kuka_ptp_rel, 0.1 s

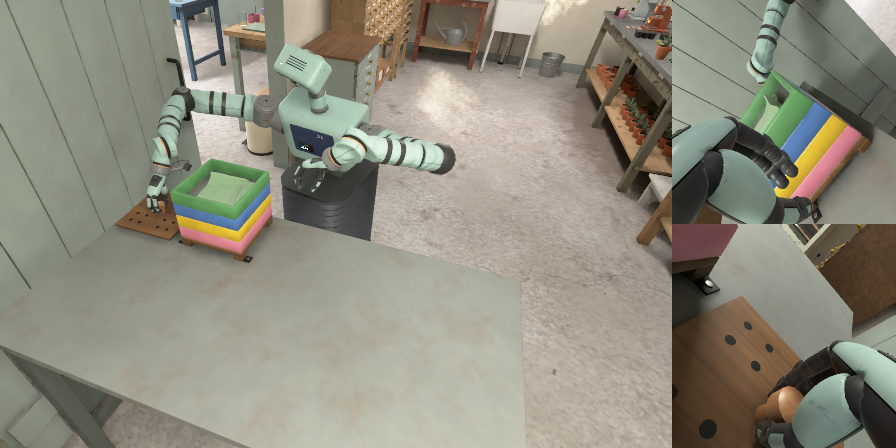R joints 97 83 -82 99 91 -55 52, 641 -301 37, 0 0 -100, 98 18 0, 16, tips 13 23 104, 18 52 105, 3 52 105. L joints 98 92 -54 112 152 -72 -19, 497 190 220, 16 -15 -97, -15 97 -18, 19, tips 13 -24 104, 17 -55 105, 4 -54 105. Torso joints 111. Base. Camera 1298 698 858, -69 -35 -63, -49 87 4

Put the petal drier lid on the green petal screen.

R: PTP_REL {A1 0.28, A2 0.05, A3 0.17, A4 -0.16, A5 0.57, A6 -0.43, A7 -0.25}
R: GRIP(1.4)
L: GRIP(18.3)
